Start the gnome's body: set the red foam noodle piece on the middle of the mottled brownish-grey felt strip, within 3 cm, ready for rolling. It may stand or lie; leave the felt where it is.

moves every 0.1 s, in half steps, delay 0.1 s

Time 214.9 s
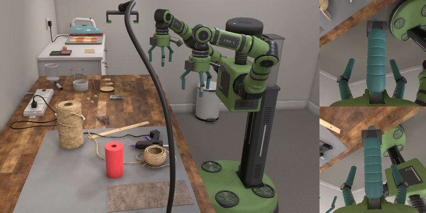C524 R503611639500600500486500599102e544588684 L539615550500600500486500599102e605578560

hold
L491502494494504502500
L479506482487512506500
L457514466475520509500e483510492
L435522449466530514500e474516486
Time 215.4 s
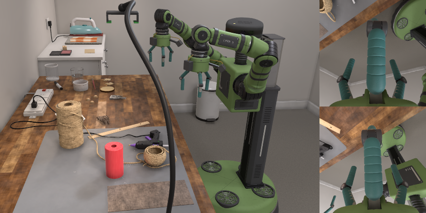C524 R503611639500600500486500599102e544588684 L537616548498600496490504599102e605578560

L416530435459536517500
L405532425455540519500e467526481
L401532423452540518500e467530478
L398534422451540519500
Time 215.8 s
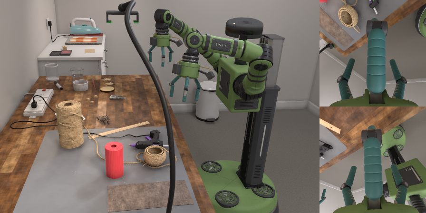C524 R503611639500600500486500599102e544588684 L523621537486595474509528596102e600581558

L397534421452542521500
L398534422452542521500
L398536422452542521500
L400538424452542521500
